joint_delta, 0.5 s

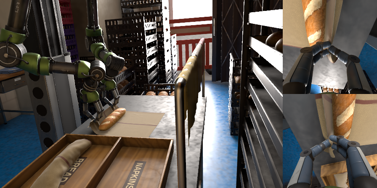R joints -28 -30 108 17 -107 31, 186 -140 53, 11 -1 -99, 99 -4 11, 0, tips 0 -5 143, 12 7 146, -12 6 145. L joints -47 -22 104 24 -105 46, 190 58 54, 11 0 -99, -99 3 -11, 0, tips 0 6 143, 12 -6 145, -12 -7 145. Torso joints 812. Base. Camera 716 -1063 470, -29 91 -29, 96 28 -8

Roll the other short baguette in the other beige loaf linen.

R523515513478490481500t500508496i500491496m500492497 L532512511473486473500t500491496i500508497m500508497 B500500500
